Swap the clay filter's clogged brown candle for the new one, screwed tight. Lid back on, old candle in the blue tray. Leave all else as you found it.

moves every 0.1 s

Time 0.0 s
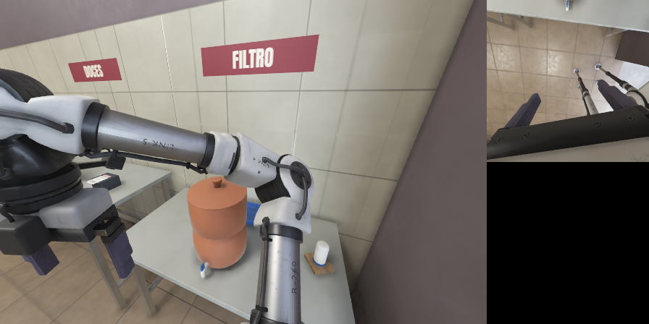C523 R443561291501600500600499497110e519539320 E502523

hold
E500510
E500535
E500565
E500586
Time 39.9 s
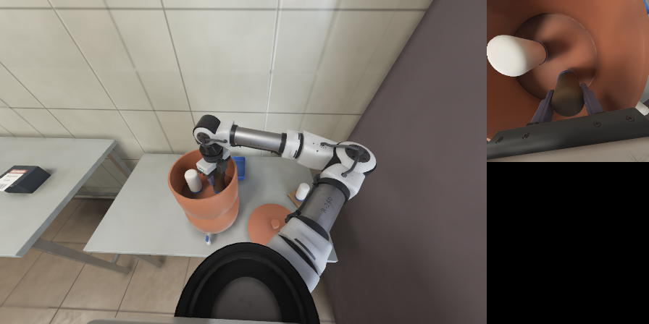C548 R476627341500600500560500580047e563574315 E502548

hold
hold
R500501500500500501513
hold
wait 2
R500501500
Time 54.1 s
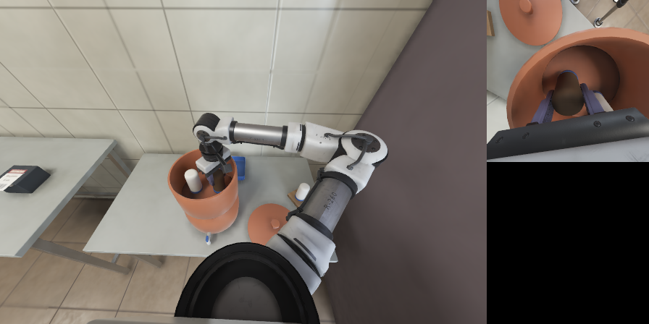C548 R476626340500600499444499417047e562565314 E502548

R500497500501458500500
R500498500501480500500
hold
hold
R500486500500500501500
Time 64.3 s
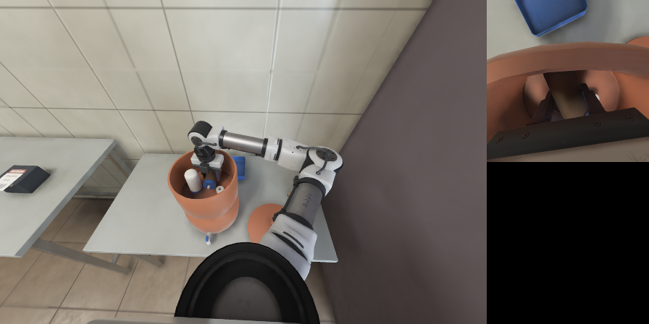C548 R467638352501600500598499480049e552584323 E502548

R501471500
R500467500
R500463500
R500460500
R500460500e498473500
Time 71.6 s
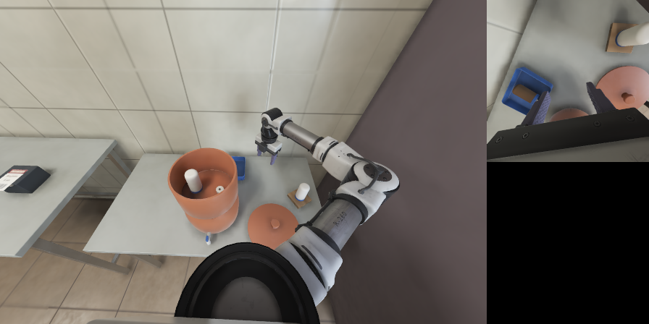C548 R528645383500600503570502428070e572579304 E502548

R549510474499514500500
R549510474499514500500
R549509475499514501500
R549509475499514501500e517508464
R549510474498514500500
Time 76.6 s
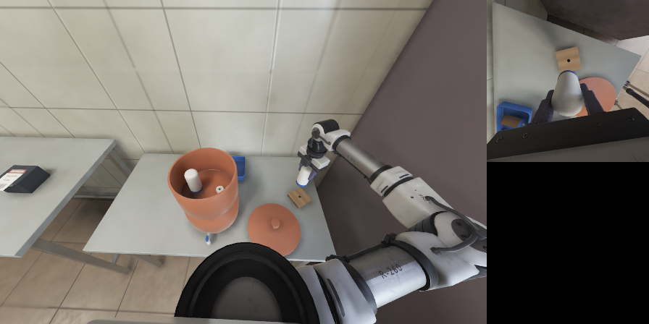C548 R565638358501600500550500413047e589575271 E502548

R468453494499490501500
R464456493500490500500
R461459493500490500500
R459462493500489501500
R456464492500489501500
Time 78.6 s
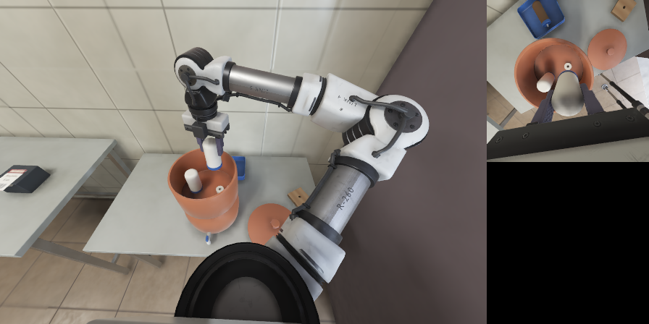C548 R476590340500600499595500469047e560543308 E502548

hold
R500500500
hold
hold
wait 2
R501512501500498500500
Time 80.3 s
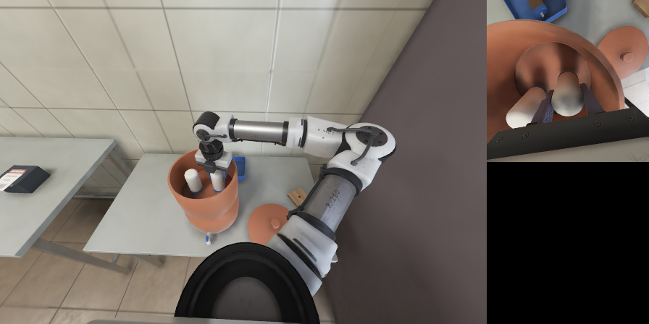C548 R476625341500600500597500475047e562559313 E502548

R501501501500485500500
R501500500500481500500
R501500499501480499500
R499499498501481499500
R498499498500481499500
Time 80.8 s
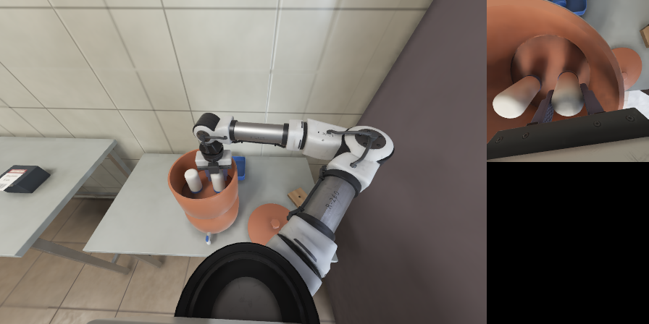C548 R476625340500600500600500510047e563561313 E502548

R497499500500480500500
R498500501499480500500
R499500503499481500500
R500500503500481501500
R502499501501481501500
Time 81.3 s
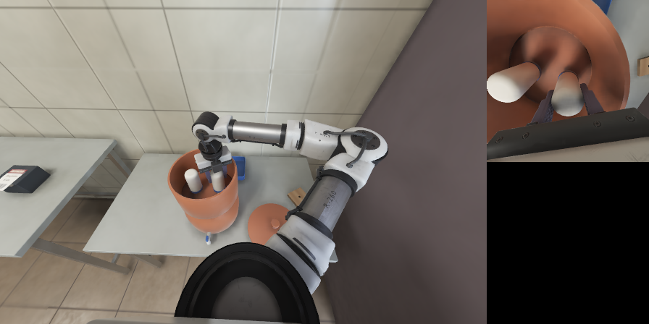C548 R475625341500600499589500545047e562563314 E502548

R503499500501481501500
R502499498501481500500
R501500497501480499500
R500500499500480499500
R499500500499482499500
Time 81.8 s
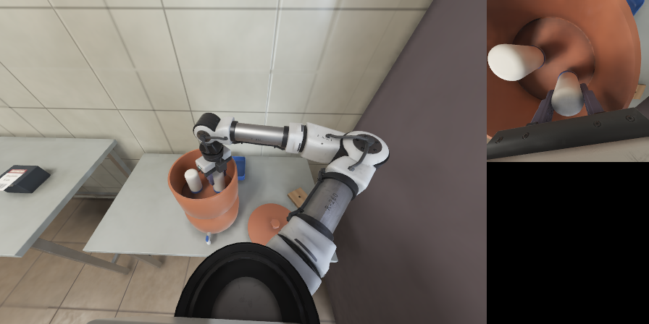C548 R476625340500600500567501574047e563565314 E502548

R499502501500489499500
R499504500
R500503500
hold
hold
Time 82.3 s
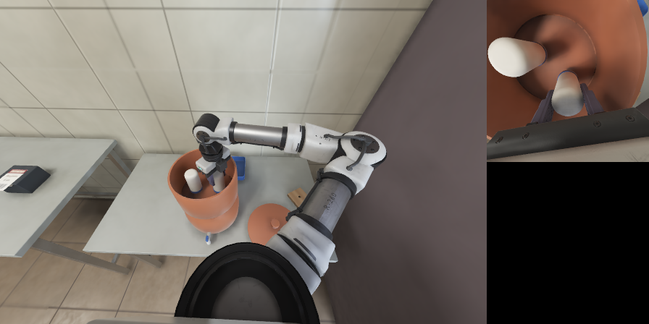C548 R476626341500600500562500579047e562566314 E502548

R500503500500522500500
R500503500500544500500
R500503500500553500500
R499502500500554501500
R499502500500554501500
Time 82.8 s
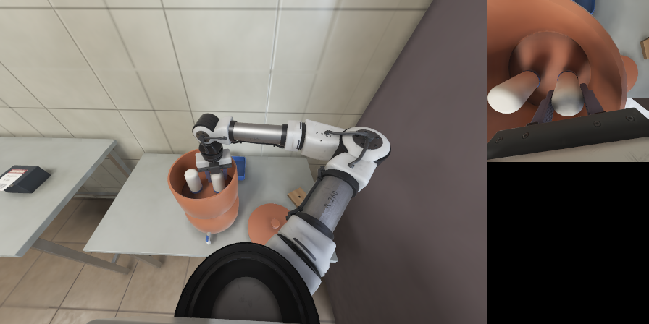C548 R476626341500600500599500511047e562562314 E502548

R499502500500554501500
R500502500500554501500
R499502500500554501500
R499502500500554501500
R499502500500554501500
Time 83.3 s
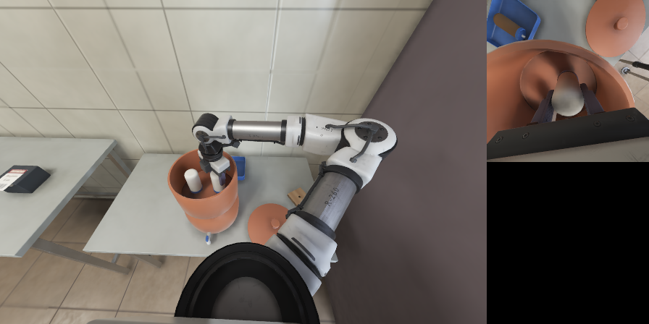C548 R476626341501600499564499423047e561557313 E502548

R499502500501554501500
R500502500501555501500
R500502500501555501500
R500502500501554501500
R499502500501554501500
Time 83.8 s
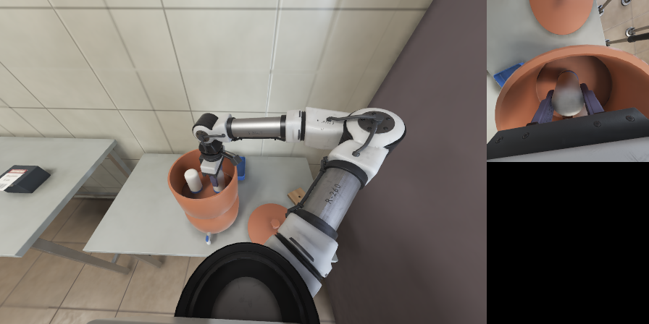C548 R476626340500600499481499402047e560551312 E502548

R499502500501554501500e499495498
R499502500501554501500e503507500
R500502500501554500500
R500502500501554500500e499495499
R500502500501554500500e501502500
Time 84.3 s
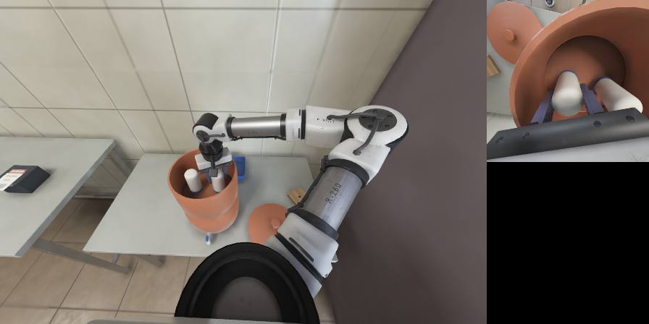C548 R476626340500600499408500462047e560549312 E502548

R500502500501554500500e502507501
R500502500501554500500
R499501500501554500500
R499501500501554500500e501503501
R500501500501554500500e503508501
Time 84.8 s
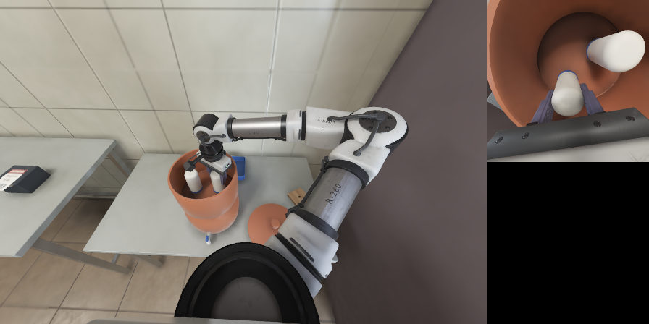C548 R476626340500600499423500564047e560550312 E502548

R500501500501554500500
R500501500500554500500
R499501500500550500500
R499501500500532500500
hold
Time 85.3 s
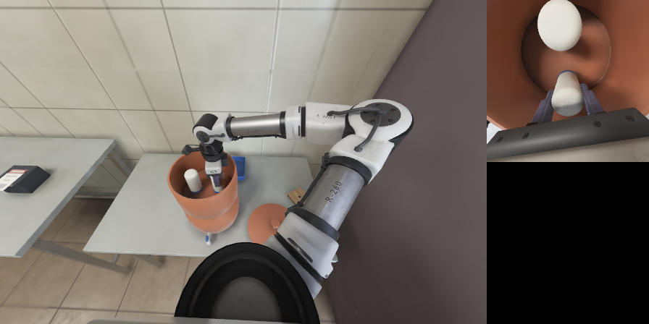C548 R476626340500600499490501600047e559546311 E502548

hold
hold
R500502500500500500513
hold
hold
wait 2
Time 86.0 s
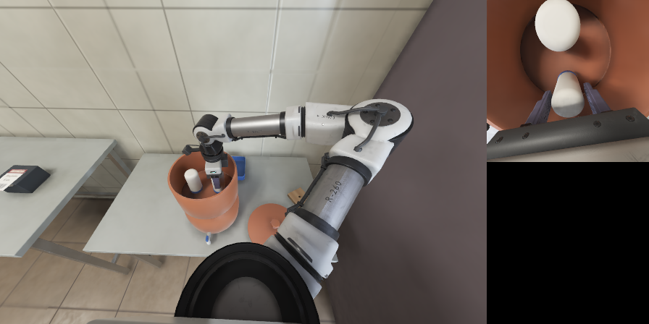C548 R476627340500600499491501600060e559546311 E502548

hold
R500499500500487500500
R500499500500465500500
R500500500501450500500
R500501500501446500500e504516503
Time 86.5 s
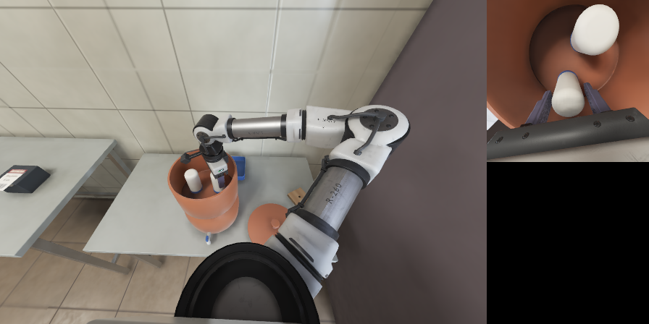C548 R476627340500600500450500586060e560549311 E502548

R500500500500445500500
R500500500500445499500
R500500501501445499500
R499500500500445500500
R500500500500445500500
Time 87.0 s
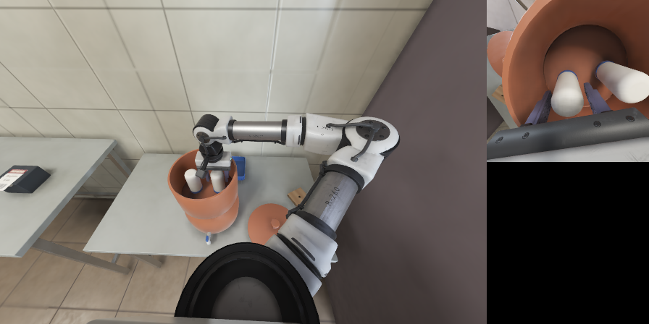C548 R475627340500600499400500492060e561556313 E502548

R500500500500445500500e502514502
R500500500500445500500
R500500500500445500500
R500500500501445500500
R500501500501445499500
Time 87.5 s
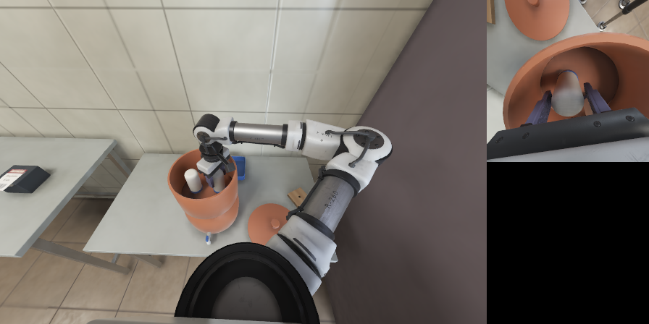C548 R475627341499600500446499416060e562562313 E502548

R500501500500444499500
R500500500500444500500
R500500500500445500500
R500500500500445500500
R500500500500445500500e499512502
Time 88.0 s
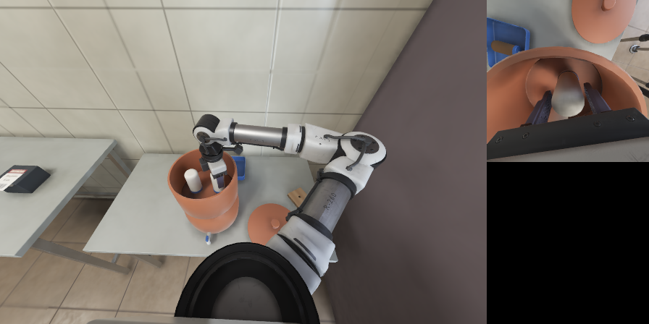C548 R475627341500600500553500415060e562566314 E502548

R500500500500445500500
R500500500500445500500
R500500500501445499500
R500500500501445499500
R500500500500445500500
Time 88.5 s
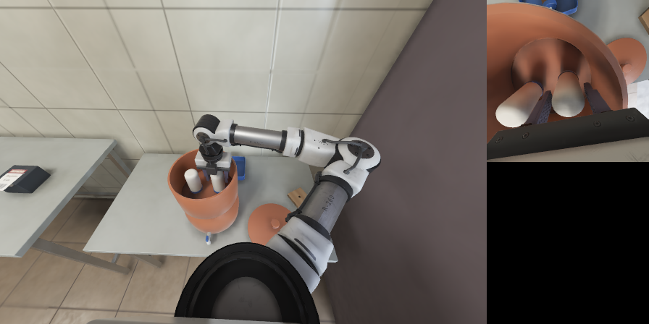C548 R475627340500600500600500501060e563570315 E502548

R500499500500457500500
R501498499500479500500
hold
hold
R500500500500500500460
R500500500500500500460
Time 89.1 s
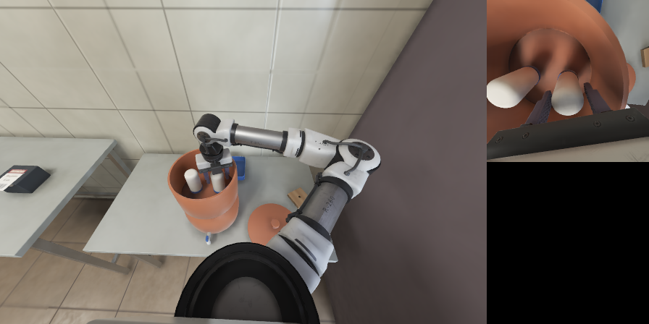C548 R476626340499600500595501530060e563571314 E502548

R500500500500500500460
R500500500500500500460
R500500500500500500490
R500500500500500500490
R500500500500504500490
R500500500500523500500
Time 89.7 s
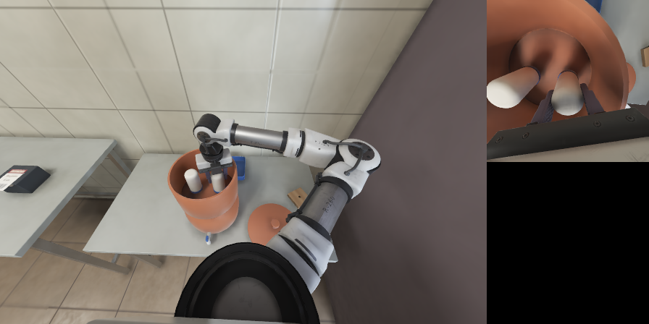C548 R476626340499600500596501528048e563571314 E502548

R500500500500543500500
R500500500499553500500
R501500500499555500500e499496500
R501500500499555500500
R501500500499555501500
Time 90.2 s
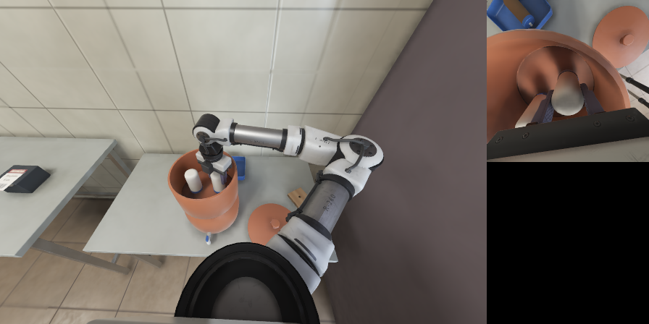C548 R476626340500600500581500441047e563568314 E502548

R501500500499556501500
R501500500500556501500
R501500500500555501500
R501500500500555501500
R501499499500555501500
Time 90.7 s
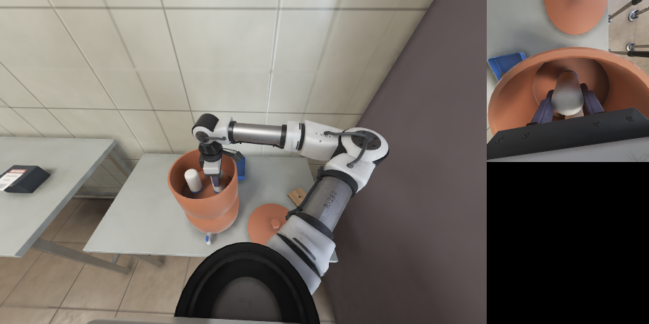C548 R476626340501600500502500400047e562563314 E502548

R501499499500555501500e502495497
R501499499500555501500
R501499499501556501500
R501499499501556501500
R501499499501555501500
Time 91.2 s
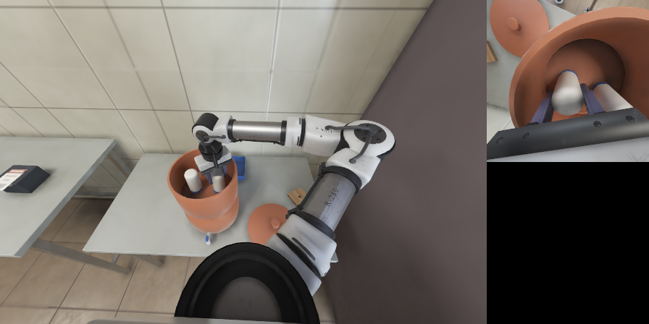C548 R476626340501600499410500456047e561558313 E502548

R501499499501555501500
R501499499501555501500
R501499499501555501500e500490496
R500499499501555501500
R500499499501555501500
